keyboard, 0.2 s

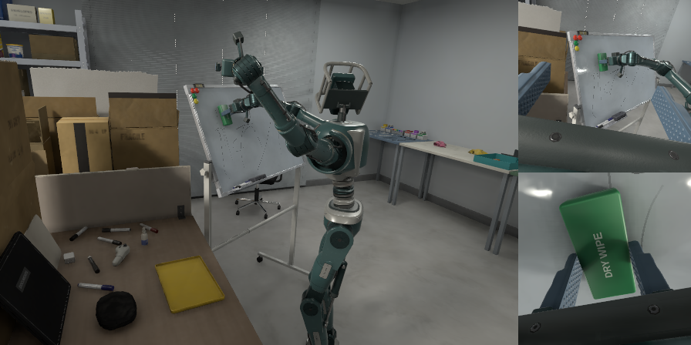R -167 209 1837, -73 42 54, -60 -1 -80, 51. L -71 -17 1105, -19 -3 98, 98 4 19, 110. Base. Camera 809, 1 28 96, 100 -4 0

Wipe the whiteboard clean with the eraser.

R> a27 f1 s39 x10
